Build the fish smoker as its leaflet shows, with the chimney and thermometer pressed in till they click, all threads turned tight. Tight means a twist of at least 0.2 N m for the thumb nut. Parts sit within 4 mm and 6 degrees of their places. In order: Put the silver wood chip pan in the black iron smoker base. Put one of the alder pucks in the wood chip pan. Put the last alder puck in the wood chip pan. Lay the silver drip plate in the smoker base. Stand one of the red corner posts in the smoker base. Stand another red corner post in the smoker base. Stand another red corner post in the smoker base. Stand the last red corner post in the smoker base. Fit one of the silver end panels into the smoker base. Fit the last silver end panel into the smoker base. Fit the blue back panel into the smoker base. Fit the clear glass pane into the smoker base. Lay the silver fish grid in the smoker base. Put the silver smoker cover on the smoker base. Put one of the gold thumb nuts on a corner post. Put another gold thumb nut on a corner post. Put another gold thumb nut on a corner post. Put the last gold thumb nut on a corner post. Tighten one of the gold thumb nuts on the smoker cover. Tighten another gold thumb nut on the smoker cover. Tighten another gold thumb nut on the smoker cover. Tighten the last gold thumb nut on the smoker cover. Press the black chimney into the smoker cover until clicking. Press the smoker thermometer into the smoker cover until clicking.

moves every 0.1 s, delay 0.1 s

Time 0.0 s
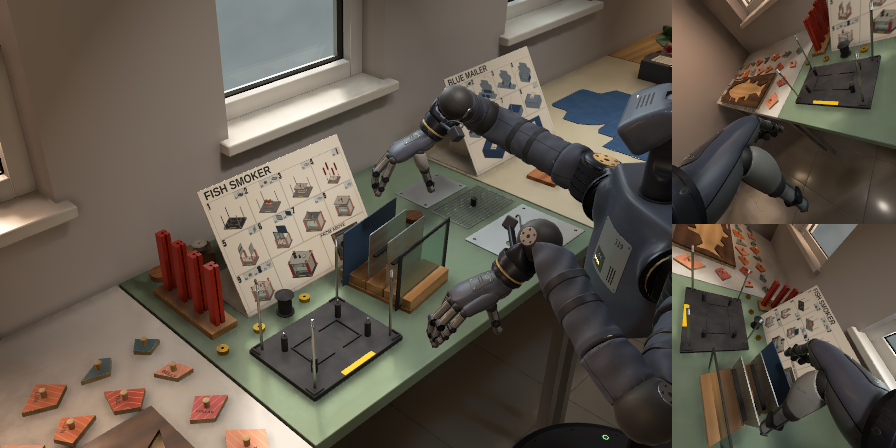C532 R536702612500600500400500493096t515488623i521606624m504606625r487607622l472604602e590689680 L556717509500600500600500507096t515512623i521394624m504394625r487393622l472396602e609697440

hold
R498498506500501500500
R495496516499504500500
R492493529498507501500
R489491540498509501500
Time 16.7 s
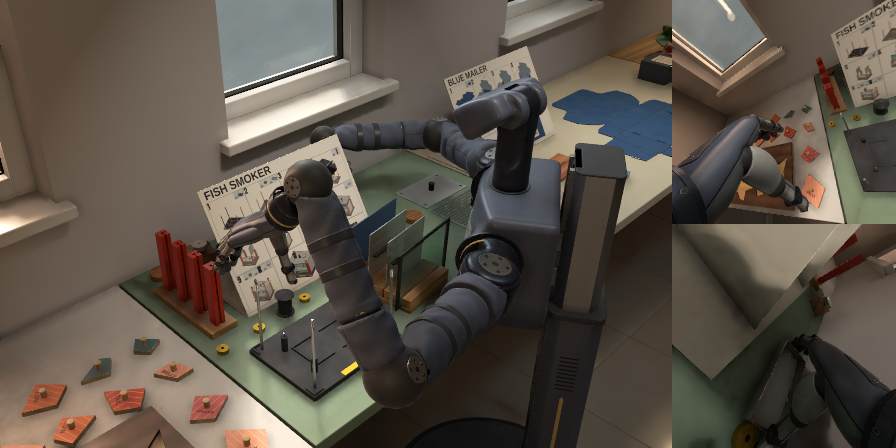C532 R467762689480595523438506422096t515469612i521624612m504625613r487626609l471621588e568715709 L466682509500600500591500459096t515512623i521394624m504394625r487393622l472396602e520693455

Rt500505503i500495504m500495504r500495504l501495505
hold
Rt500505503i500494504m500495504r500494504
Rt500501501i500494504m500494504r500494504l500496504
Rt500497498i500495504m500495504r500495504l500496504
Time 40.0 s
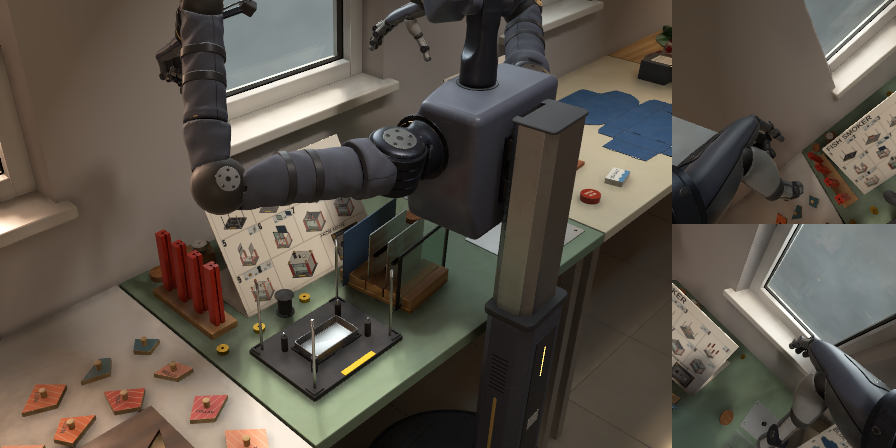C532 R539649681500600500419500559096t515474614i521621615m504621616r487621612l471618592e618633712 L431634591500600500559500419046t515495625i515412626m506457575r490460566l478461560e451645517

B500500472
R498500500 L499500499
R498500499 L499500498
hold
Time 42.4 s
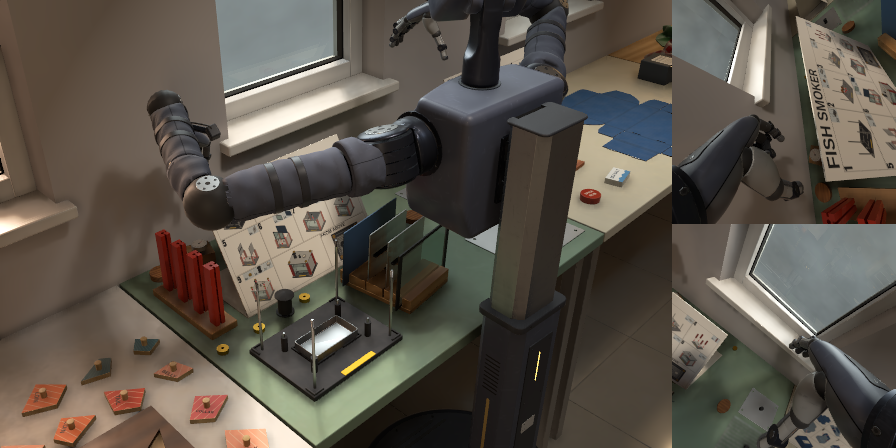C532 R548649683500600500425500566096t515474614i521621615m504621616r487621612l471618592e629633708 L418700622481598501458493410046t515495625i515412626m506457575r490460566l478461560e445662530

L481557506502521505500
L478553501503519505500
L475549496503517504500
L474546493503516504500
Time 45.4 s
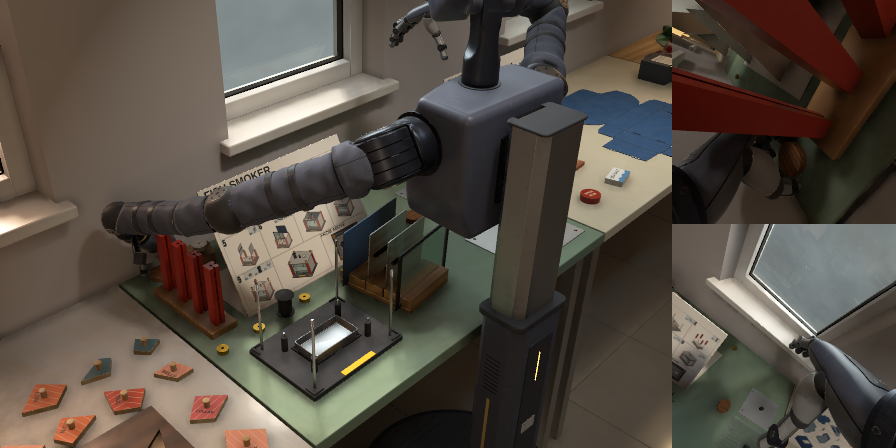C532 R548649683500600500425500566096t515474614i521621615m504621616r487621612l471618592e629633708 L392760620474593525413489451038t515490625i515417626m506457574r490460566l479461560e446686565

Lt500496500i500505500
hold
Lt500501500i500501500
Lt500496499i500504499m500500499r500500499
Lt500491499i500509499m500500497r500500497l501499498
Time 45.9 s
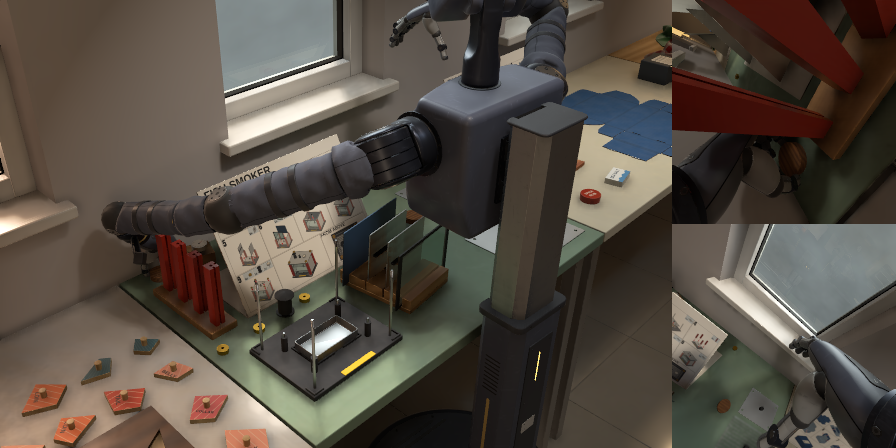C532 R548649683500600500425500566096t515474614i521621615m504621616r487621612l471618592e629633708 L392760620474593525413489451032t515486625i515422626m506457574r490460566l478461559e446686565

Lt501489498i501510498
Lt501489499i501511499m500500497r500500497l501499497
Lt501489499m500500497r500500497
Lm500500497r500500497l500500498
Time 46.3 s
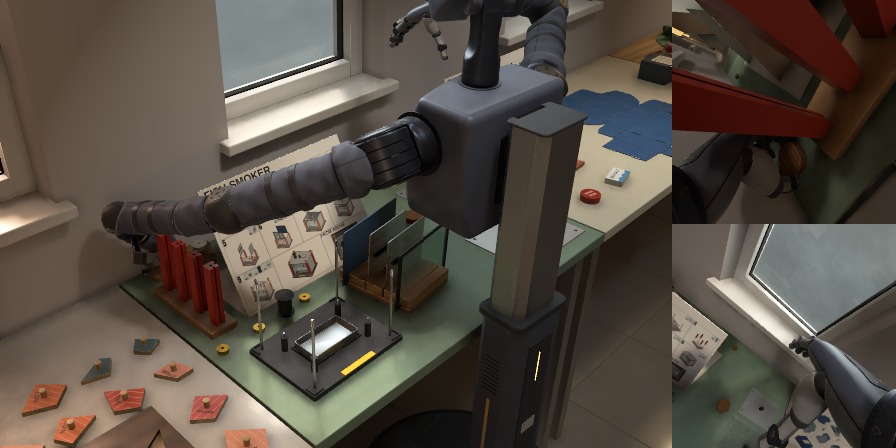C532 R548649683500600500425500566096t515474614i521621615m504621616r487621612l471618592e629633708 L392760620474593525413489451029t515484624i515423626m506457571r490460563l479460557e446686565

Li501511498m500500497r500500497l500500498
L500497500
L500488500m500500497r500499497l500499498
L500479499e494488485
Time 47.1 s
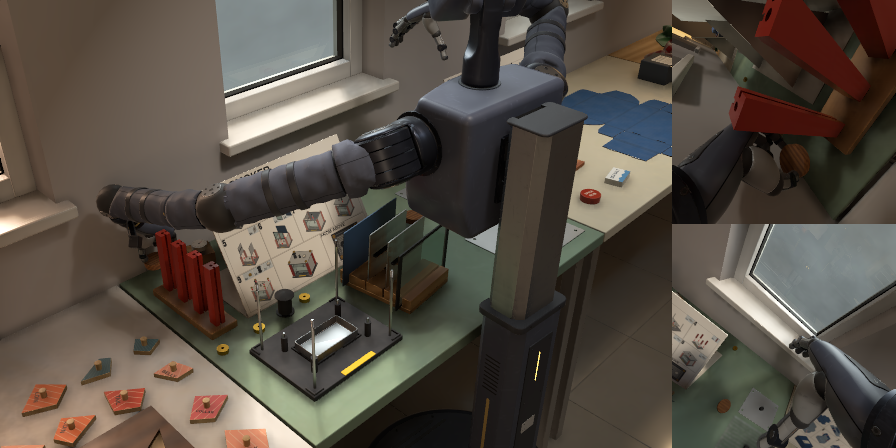C532 R548649683500600500425500566096t515474614i521621615m504621616r487621612l471618592e629633708 L391747619474593525413489451023t515480625i515428625m506456564r490459557l478458552e444681558

L492471492499501500500t500496499i501503499m500499501r500499501l501501501
L492471491499502500500m500500502r500500502l501501502
L492471488499502500500m500500503r500500503
L493469484500503500500l500501502
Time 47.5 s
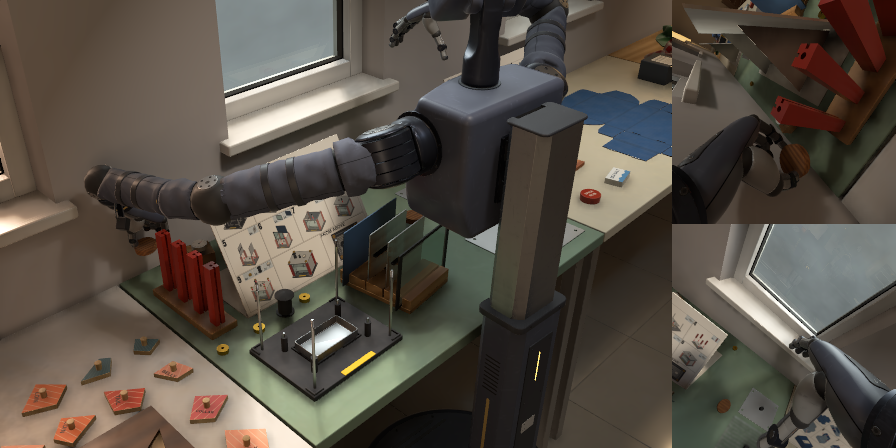C532 R548649683500600500425500566096t515474614i521621615m504621616r487621612l471618592e629633708 L388735616475594524412488454024t515481624i515428625m506456565r490458558l479459553e442676556

L496465480500504500500
L500463476500505500500
L508466474501506500500t499495499m500501501r500501501e501485469
L518472473502506500500i501505500e504488459
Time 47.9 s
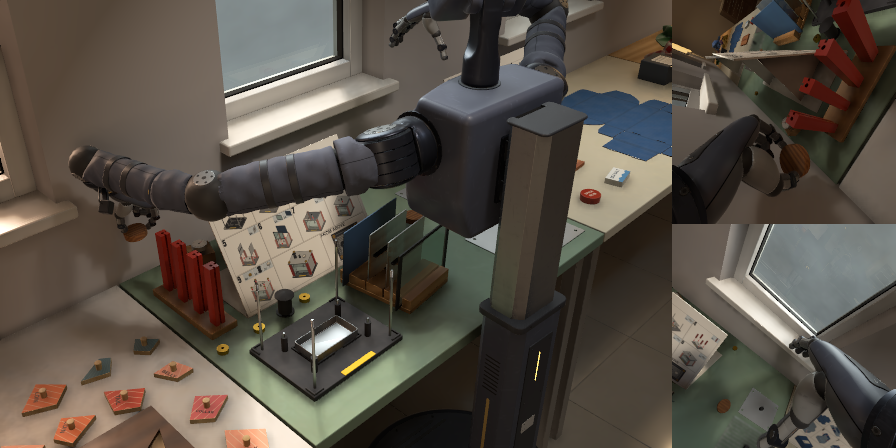C532 R548649683500600500425500566096t515474614i521621615m504621616r487621612l471618592e629633708 L387720607476593526410488459024t515481624i515428625m506456567r490458559l478460554e441669550

L529476473503507500500t500493499i501507499m501500500r500500499l500499499e509490451
L539480473504508499500i501508499m500499498e515488446
L549485473505509498500t501491499i501509499r500499498l500499498
L555490473506509498500t501490498i501509498m500500497r499499498
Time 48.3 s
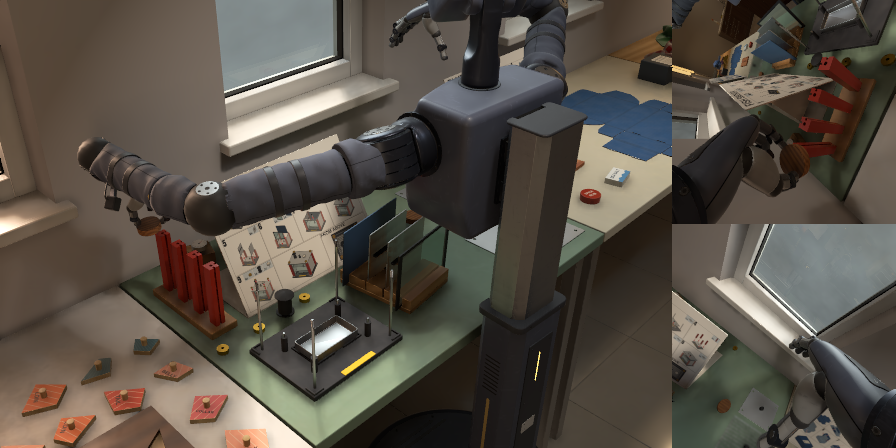C532 R548649683500600500425500566096t515474614i521621615m504621616r487621612l471618592e629633708 L401710595479592533406489469024t514481624i515428625m506456566r490458559l478459553e445664529

L558494474506509497500m500500498r499499498l500499498
L558497476505508497500m500500498r500499498
L558501477504508497500
L558505477504508497500
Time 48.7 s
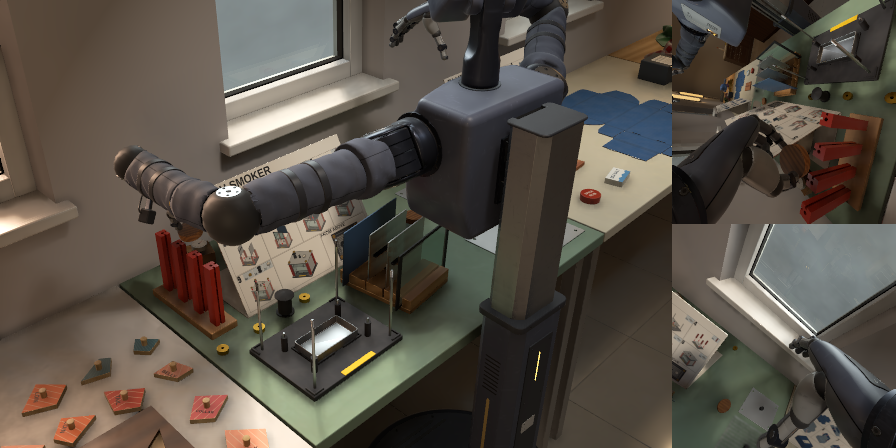C532 R548649683500600500425500566096t515474614i521621615m504621616r487621612l471618592e629633708 L426707584485589542402493480024t514481624i516429625m506455563r490457557l478458551e457655507

L558509476504507498500
L557512476503506498500
L556515475502506498500
L554520474500505499500
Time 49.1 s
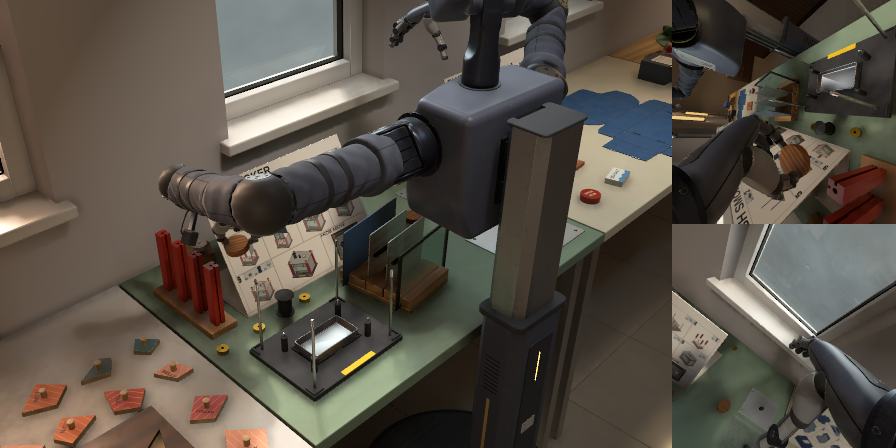C532 R548649683500600500425500566096t515474614i521621615m504621616r487621612l471618592e629633708 L451711574492588547401496490024t514481624i516429625m506455563r490457556l478458551e471642494

L551525473498504499500
L547530472497504500500
L542534471496503501500
L537537472495501502500
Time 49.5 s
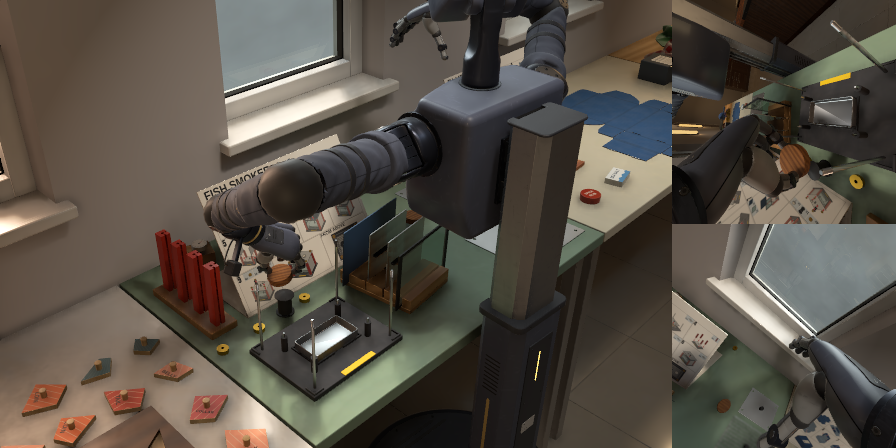C532 R548649683500600500425500566096t515474614i521621615m504621616r487621612l471618592e629633708 L473723562494589545400495496024t514481624i516429625m506455563r490457556l478458551e482633489

L532538474494500502500
L525536476494500502500
L517532481494500502500
L512527486495500502500
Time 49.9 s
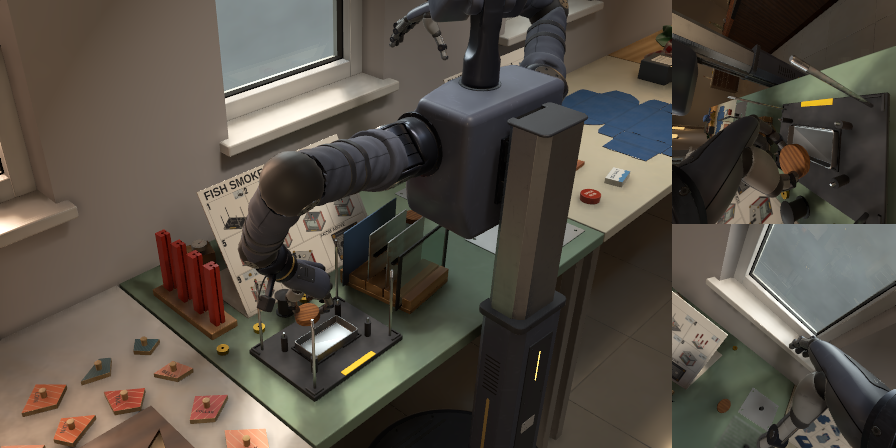C532 R548649683500600500425500566096t515474614i521621615m504621616r487621612l471618592e629633708 L485740551491592538400492497024t514481624i516429625m506455563r490457556l478458551e483631489

L507520492497500502500
L503513495498500501500
L501506498
hold
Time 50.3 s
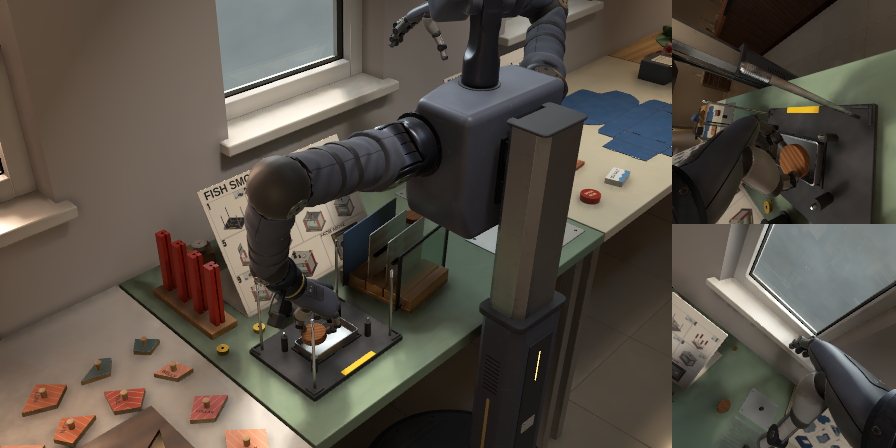C532 R548649683500600500425500566096t515474614i521621615m504621616r487621612l471618592e629633708 L488748548489593534401489497024t514481624i516429625m506455563r490457556l478458551e478634491

hold
hold
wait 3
L503504501500498504500
L505508502501497508500
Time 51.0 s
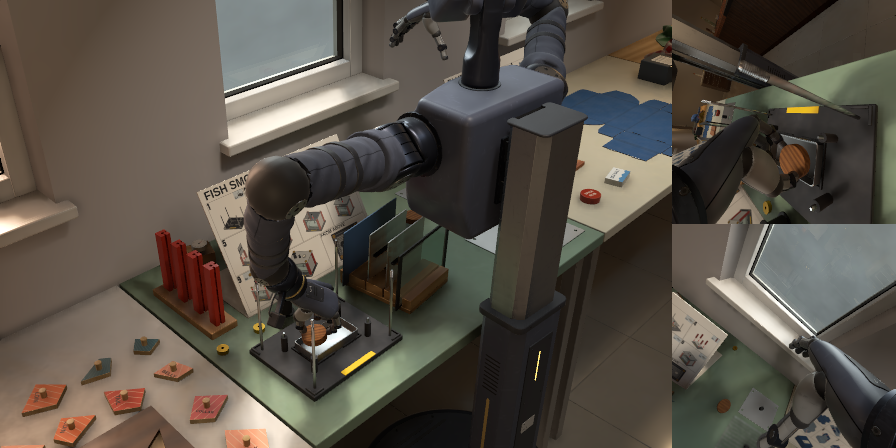C532 R548649683500600500425500566096t515474614i521621615m504621616r487621612l471618592e629633708 L488748548488593534401489497024t514481624i516429625m506455563r490457556l478458551e477634492

L505511502501497507500
L503513501501498504500
L501509500
hold
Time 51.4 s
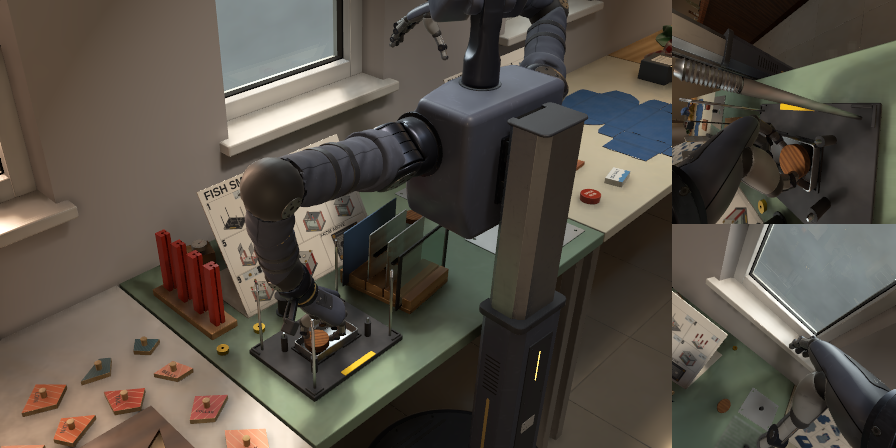C532 R548649683500600500425500566096t515474614i521621615m504621616r487621612l471618592e629633708 L489753549479592534402480493024t514481624i516429625m506455563r490457556l478458551e475635493

L500500500
hold
hold
L500501500
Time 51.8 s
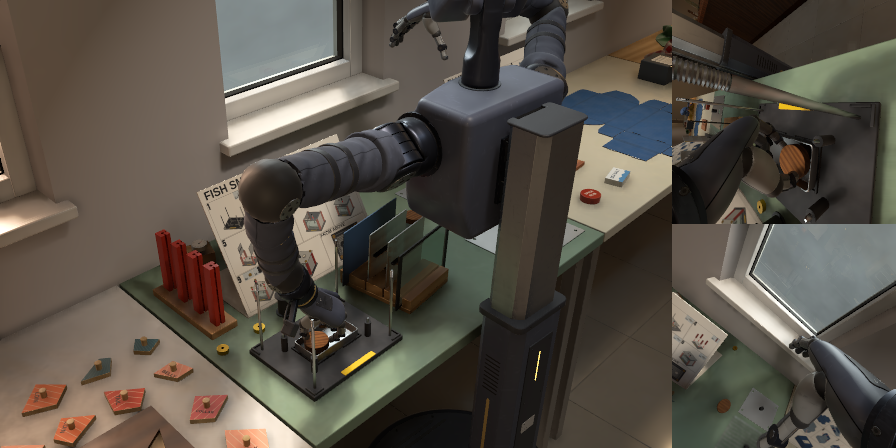C532 R548649683500600500425500566096t515474614i521621615m504621616r487621612l471618592e629633708 L489753549479592534402480493024t514481624i516429625m506455563r490457556l478458551e475636493

L500503500
L501504500
L501504501
Lt502491499i501506499
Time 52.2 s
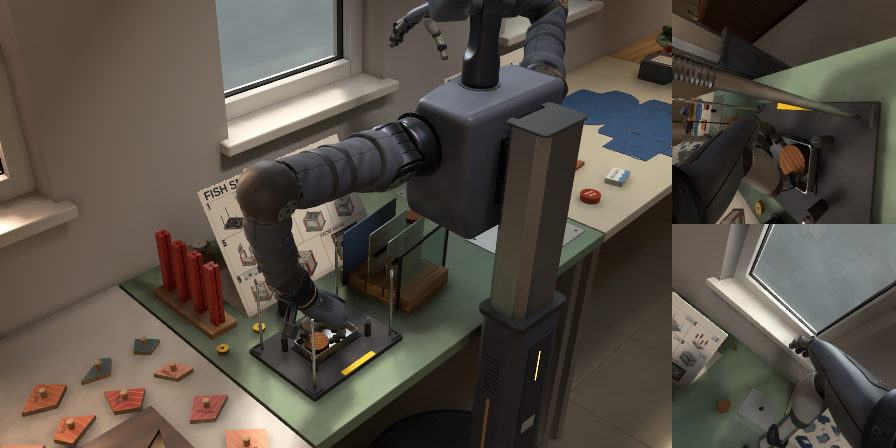C532 R548649683500600500425500566096t515474614i521621615m504621616r487621612l471618592e629633708 L489754549479592534402480493024t514481624i515429625m506455563r490457556l478458551e474637493

L500500500t502489498i501507499
hold
hold
Li501508499
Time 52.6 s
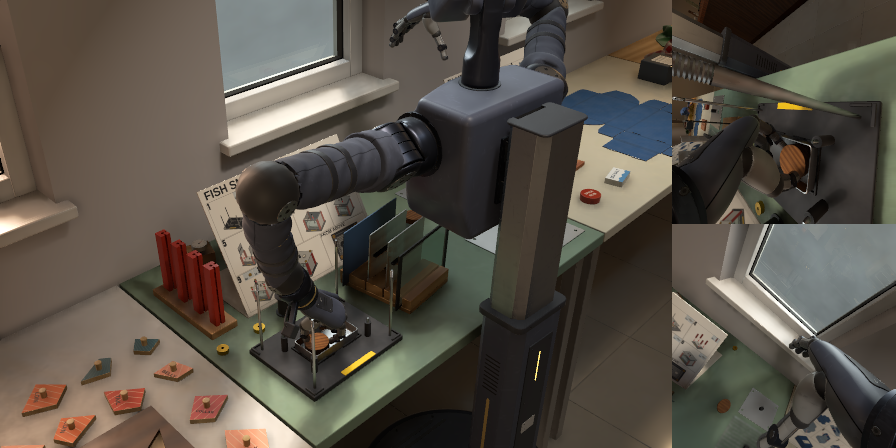C532 R548649683500600500425500566096t515474614i521621615m504621616r487621612l471618592e629633708 L489754549479592534402481493024t516481624i515429625m506455563r490457556l478458551e473637494

hold
hold
Lt500491499i501507499
Lt500496500i500503500
Lt500501500i500499500
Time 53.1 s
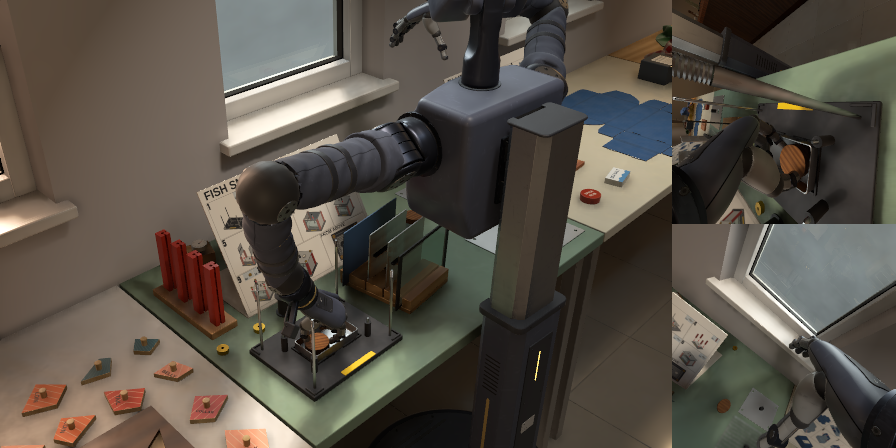C532 R548649683500600500425500566096t515474614i521621615m504621616r487621612l471618592e629633708 L489754549479592534402481493024t516481624i515429625m506455563r490457556l478458551e473637494

Lt500502500i500498500
Lt500503500i500497500
hold
L500500499t500501500
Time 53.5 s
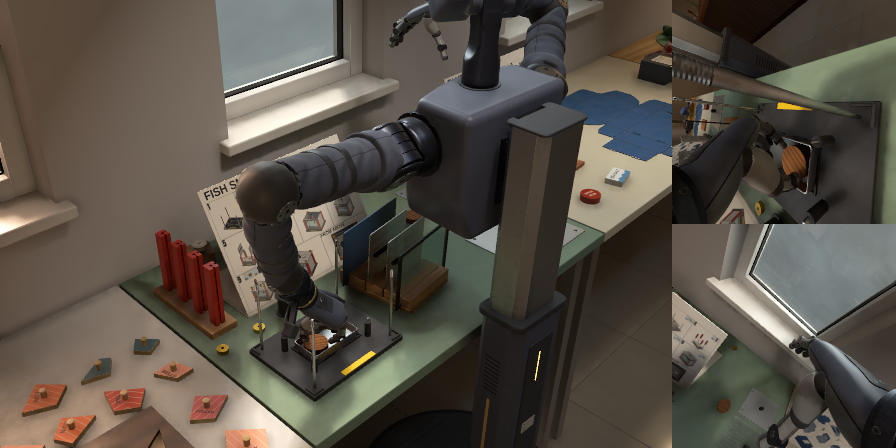C532 R548649683500600500425500566096t515474614i521621615m504621616r487621612l471618592e629633708 L489754549479592534402481493026t516483624i515429625m506455563r490457556l478458551e473637494

Li500497500
Lt500499500i500497500
L500499500i501496500
L500498500
L501496500
L501494500
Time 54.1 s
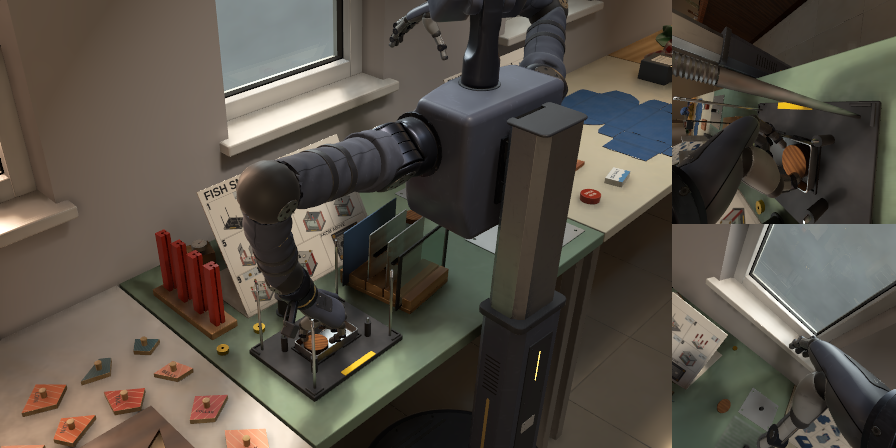C532 R548649683500600500425500566096t515474614i521621615m504621616r487621612l471618592e629633708 L489754549479592534402480493028t516483625i515426625m506455563r490457556l478458551e474636493

L500493500m500500501
L500492500m500501505r500500503l500500503
L500492500i499500500m500502507r500503506l501502505
L500493500m500501507r500501504l501503504
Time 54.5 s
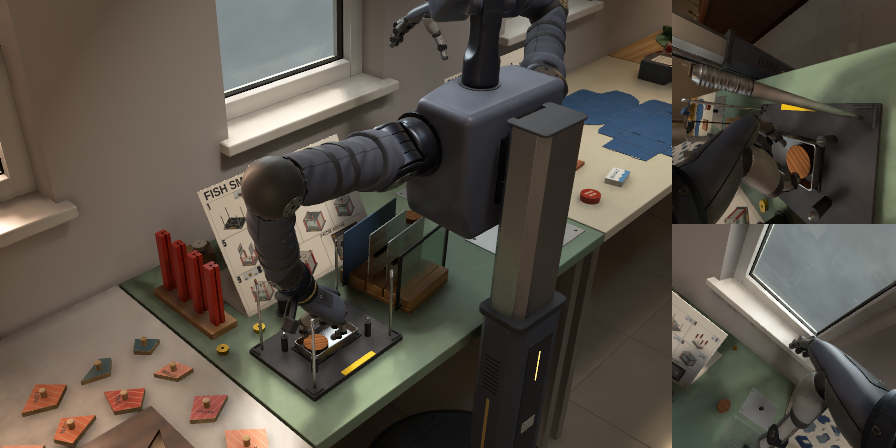C532 R548649683500600500425500566096t515474614i521621615m504621616r487621612l471618592e629633708 L489751549479592534402480493028t516483625i516424625m506456565r490457557l478458552e476634493

L500495500m500500506r500503504l501502504
Lr500502503l500500503
Lr500501503
Lm500500501r500500502l500500502
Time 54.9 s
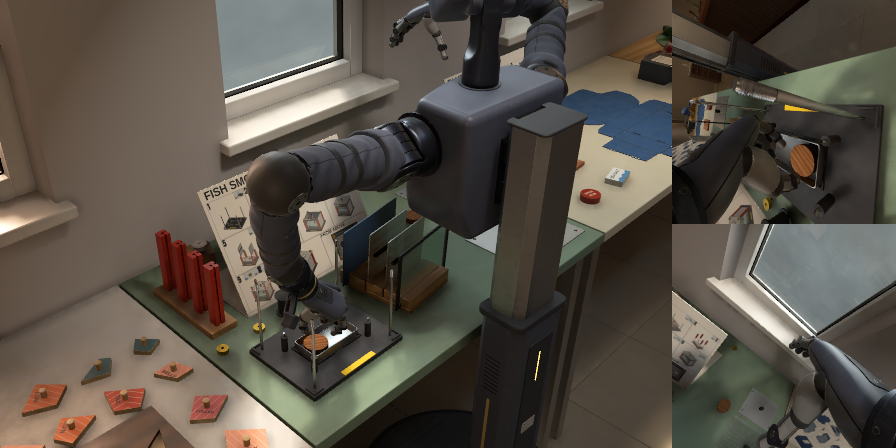C532 R548649683500600500425500566096t515474614i521621615m504621616r487621612l471618592e629633708 L490749549479592534402480493028t516483625i515424625m506457573r490460563l479461557e478632492

hold
Lr500500502
Lt499499500r500499501
hold
Lt499502500i500497500
L499494500t500511500i500489500
L499487501500501500500t500512500i500488500
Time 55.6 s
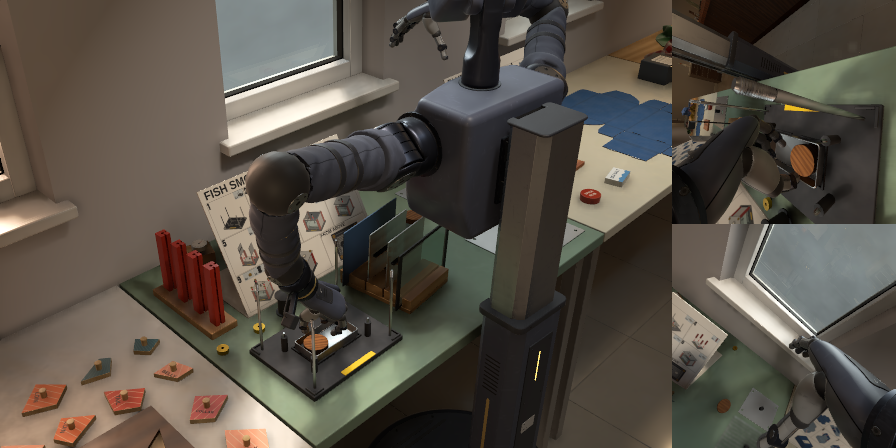C532 R548649683500600500425500566096t515474614i521621615m504621616r487621612l471618592e629633708 L489749549479592534402480493028t515483625i515423625m506457574r490460566l478461559e478632492

L495482506501505500500
L491479514503510500500
L485475523506516500500
L481470533508522499500
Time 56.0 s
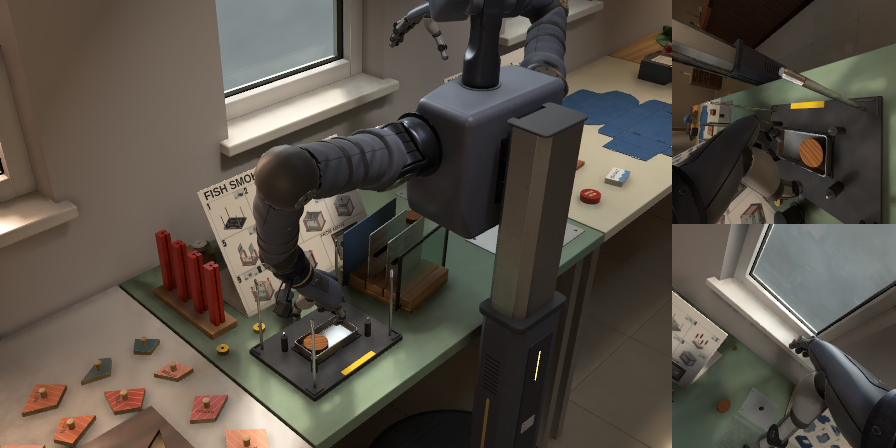C532 R548649683500600500425500566096t515474614i521621615m504621616r487621612l471618592e629633708 L487741552482591538402480500045t515494625i515412625m506457574r490460566l478461559e481629491

L480467541508526497500
L481465547508528496500
L486466553507528496500
L491468556506527496500
